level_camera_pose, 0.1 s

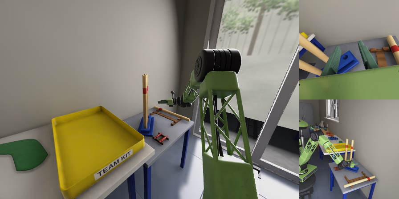R 97 334 889, -86 22 47, 50 11 86, 50. Base. Head 0 19. Camera 533, 0 33 94, 100 0 0
R524583472414522547550511586050 B500500500 E500500

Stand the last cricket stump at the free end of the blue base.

R528589479421537548555511583050
